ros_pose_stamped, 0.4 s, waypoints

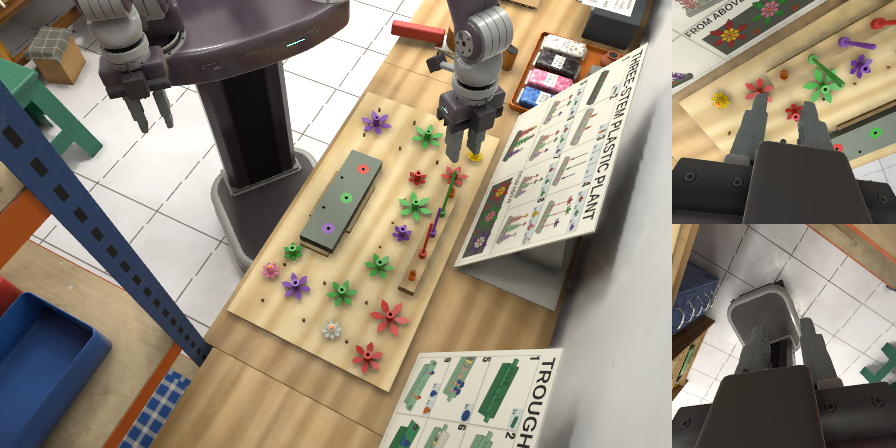R 271 -239 216, 14 -3 -99, -19 -98 0, 32. L 525 230 165, 14 0 -99, -3 -100 0, 32. Camera 937 -208 873, -46 21 -87, 43 90 -1
right_pose: {position: {x: 0.2707, y: -0.2389, z: 0.2160}, orientation: {x: 0.993, y: -0.094, z: 0.072, w: 0.008}}
right_gripper: {position: 0.0315}
left_pose: {position: {x: 0.5250, y: 0.2299, z: 0.1647}, orientation: {x: -0.997, y: 0.016, z: -0.071, w: 0.001}}
left_gripper: {position: 0.0324}

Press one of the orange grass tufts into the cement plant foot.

right_pose: {position: {x: 0.2705, y: -0.2386, z: 0.1340}, orientation: {x: 0.993, y: -0.094, z: 0.072, w: 0.008}}
left_pose: {position: {x: 0.5247, y: 0.2299, z: 0.0826}, orientation: {x: -0.997, y: 0.016, z: -0.071, w: 0.001}}
